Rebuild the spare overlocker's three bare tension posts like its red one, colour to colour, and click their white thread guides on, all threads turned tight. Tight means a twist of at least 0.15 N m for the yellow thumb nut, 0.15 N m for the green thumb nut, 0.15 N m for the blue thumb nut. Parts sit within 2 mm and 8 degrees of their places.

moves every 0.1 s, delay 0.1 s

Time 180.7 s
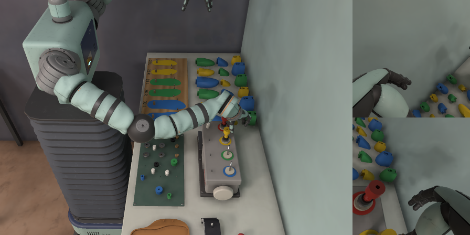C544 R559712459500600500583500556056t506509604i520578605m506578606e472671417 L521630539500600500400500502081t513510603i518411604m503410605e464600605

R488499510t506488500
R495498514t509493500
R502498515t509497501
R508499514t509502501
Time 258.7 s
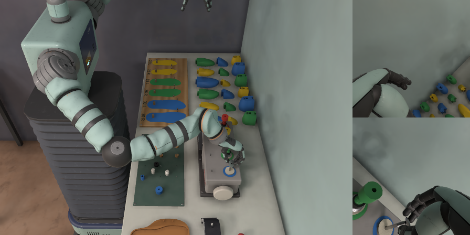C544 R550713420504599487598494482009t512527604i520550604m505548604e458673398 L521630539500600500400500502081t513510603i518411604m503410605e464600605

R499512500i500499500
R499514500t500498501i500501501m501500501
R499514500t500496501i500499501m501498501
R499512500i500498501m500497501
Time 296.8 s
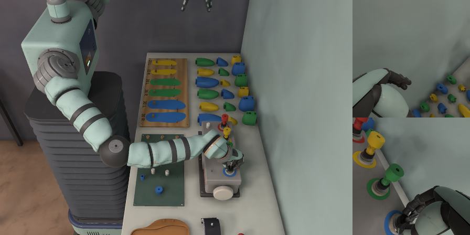C544 R550721419500600500594500533014t514525605i520552606m506551605e458668395 L521630539500600500400500502081t513510603i518411604m503410605e464600605

hold
R499498501
hold
R499497501
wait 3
Rt500504499i499498499m500499499
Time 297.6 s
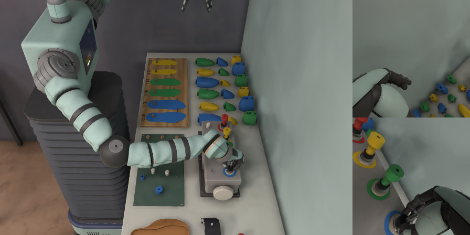C544 R550721419500600500594500533014t514525605i520552606m506551605e458668395 L521630539500600500400500502081t513510603i518411604m503410605e464600605

R499499501t500499500i500499500m500499500
Ri500501500m500501500
Rt500499500i500502500m500502500
Rt500498500i500503500m500503500
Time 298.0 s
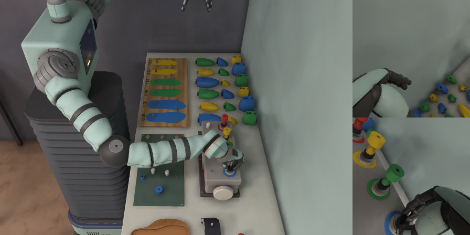C544 R550721419500600500594500533017t514523605i520553606m506552605e458668395 L521630539500600500400500502081t513510603i518411604m503410605e464600605

Rt500497500i500503500m500504500
R498496500t500494500i500506500m500507500
R498492500t499497500
R499484501
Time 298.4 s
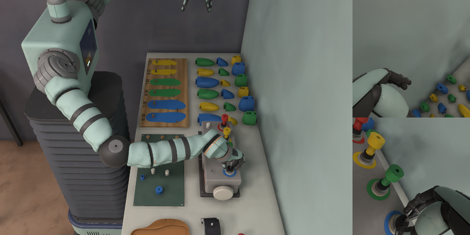C544 R550720419500600500594500533027t514519605i520559606m506558605e457668394 L521630539500600500400500502081t513510603i518411604m503410605e464600605

R498475501
R489469502500502500500
R478470503500503500500
R465487504500505500500
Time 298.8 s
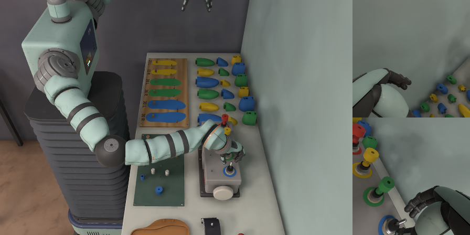C544 R546708420500600499595500531029t513519605i520560606m506559605e454662389 L521630539500600500400500502081t513510603i518411604m503410605e464600605

R454506506500507500500
R449515507501509500500
R449518507501510501500e467506484
R450520507500511501500
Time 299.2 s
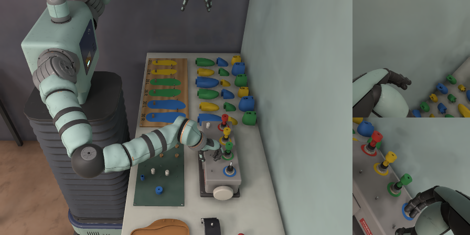C544 R525714423500600500598500518029t513519605i520560606m506559605e439662380 L520630539500600500400500502081t513510603i518411604m503410605e464600605

R450521507500512501500
R450520508501512501500
R450519508500512500500
R450519507500512500500
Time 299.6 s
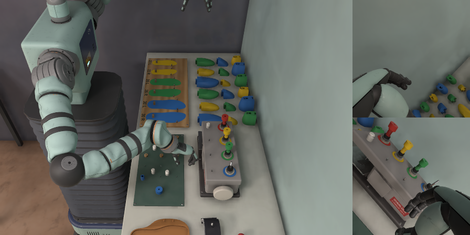C544 R503723426500600499600500499029t513519605i520560606m506559605e426666376 L521630539500600500400500502081t513510603i518411604m503410605e464600605

R451520507500512501500
R451520507500512501500
R452521506500511500500
R454525506500509500500
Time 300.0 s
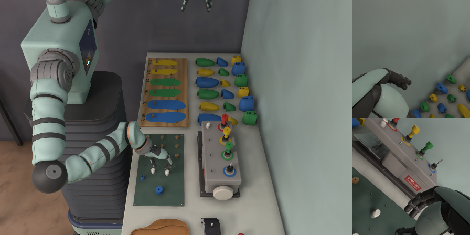C544 R482732429500600500598500481029t513519605i520560606m506559605e412673376 L521630539500600500400500502081t513510603i518411604m503410605e464600605

R458527506500508501500
R471526505500505501500
R484522503500503500500
R493512501
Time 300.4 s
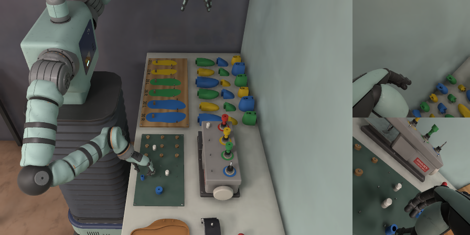C544 R469744431500600500596500473029t513519605i520560606m506559605e401680380 L520630539500600500400500502081t513510603i518411604m503410605e464600605

R498503501
hold
hold
hold
hold
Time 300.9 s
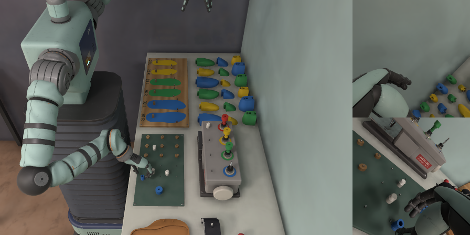C544 R468745431500600500596500473029t513519605i520560606m506559605e401681380 L521630539500600500400500502081t513510603i518411604m503410605e464600605

hold
R499499499
Re503497498
hold
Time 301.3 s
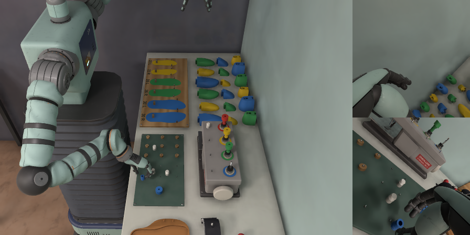C544 R468745430500600500596500473029t513519605i520560606m506559605e401680380 L521630539500600500400500502081t513510603i518411604m503410605e464600605

hold
hold
R499508501t500508500i500494500m500495500
R499516501
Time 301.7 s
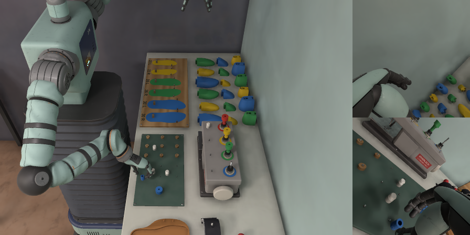C544 R468746430500600500596500473028t513519605i520560606m506559605e401681380 L521630539500600500400500502081t513510603i518411604m503410605e464600605

R499511501i500494500m500495500
Rt500506500i500493500m500495500
R499499501t500506500i500494500m500495500
Rt500506500i500493500m500494500
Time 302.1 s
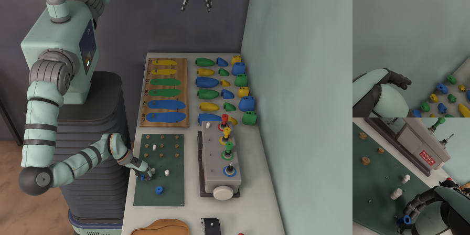C544 R468750430500600500596500473012t513527605i520552606m506553605e401683381 L521630539500600500400500502081t513510603i518411604m503410605e464600605

Rt500506500i500493500m500494500
R499496500t500504499i499497499m500499499
R499487500t501508497i499496498m499498498
R502475500
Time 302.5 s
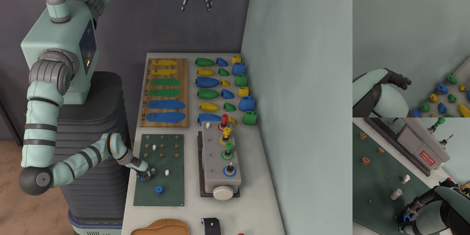C544 R468749430500600500596500473008t513529606i521548606m506550606e401682381 L521630539500600500400500502081t513510603i518411604m503410605e464600605

R515466498e515488493
R530463497e527488494
R540465496e533489496
R546468495
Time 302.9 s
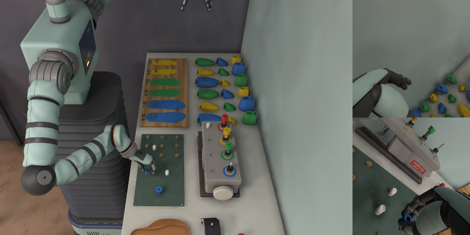C544 R477735429500600500596500473006t513530605i521549606m505550605e411677378 L520630539500600500400500502081t513510603i518411604m503410605e464600605

R548471494
R547472494
R547472494
R547472494
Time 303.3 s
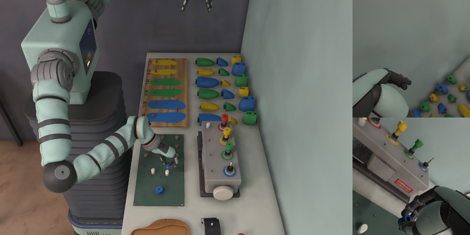C544 R499723426499600500596501473006t513530605i521549606m505550605e426674379 L521630539500600500400500502081t513510603i518411604m503410605e464600605

R548472495
R549473494
R549476494
R550479494
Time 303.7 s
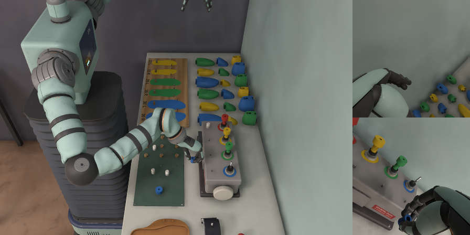C544 R521712423499600500596501473006t513530605i521549606m505550605e442671384 L521630539500600500400500502081t513510603i518411604m503410605e464600605

R551485494
R550491494
R541496495t501506498i498495498
R529500496
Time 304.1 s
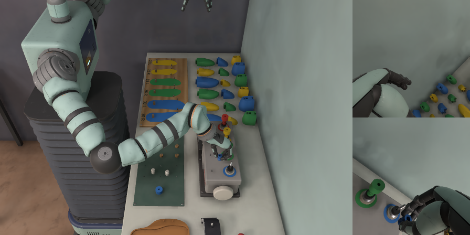C544 R544706420499600501596501473006t513530605i521549606m505550605e456669394 L521630539500600500400500502081t513510603i518411604m503410605e464600605

R514501498
R503500499
hold
hold
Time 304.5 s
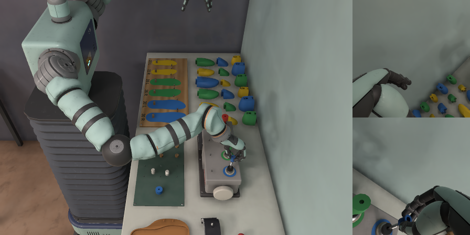C544 R550707420500600500596500473007t513530605i520549606m505550605e459669396 L521630539500600500400500502081t513510603i518411604m503410605e464600605

hold
hold
R499499501
hold
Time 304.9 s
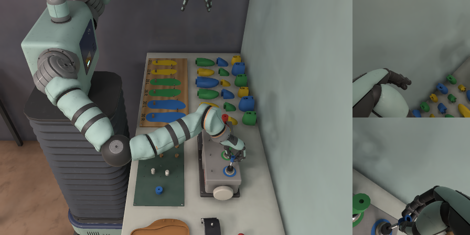C544 R550707420500600500596500473007t513530605i520549606m505550605e459669396 L521630539500600500400500502081t513510603i518411604m503410605e464600605

hold
hold
R498501501
R497504502
R498505501
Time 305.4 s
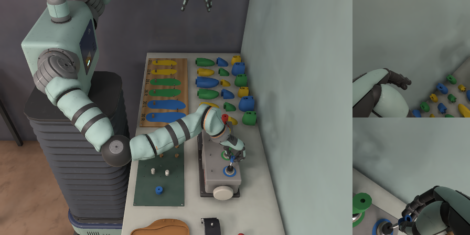C544 R549708420500600500596500473007t513530605i520549606m505550605e458670396 L521630539500600500400500502081t513510603i518411604m503410605e464600605

R499504501
R499504501
R498505500
R498508500
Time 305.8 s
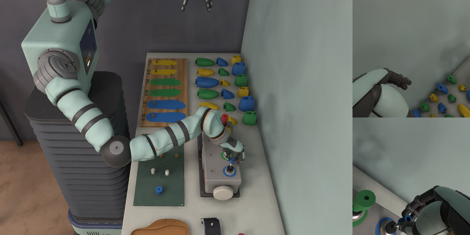C544 R549711420500600500596500473007t513530605i520549606m505550605e458671397 L521630539500600500400500502081t513510603i518411604m503410605e464600605

R498512500
R499512500
R499510501
R499505501
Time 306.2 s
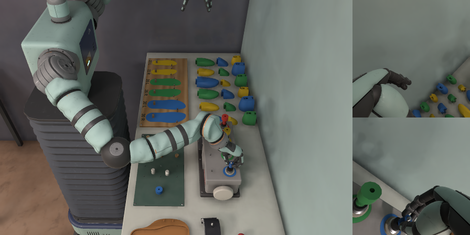C544 R549717420500600500596500473007t513530605i520549606m505550605e457673398 L521630539500600500400500502081t513510603i518411604m503410605e464600605

hold
hold
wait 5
Rt500503499i500498499m500499500
Rt500499500i500499500m500499500
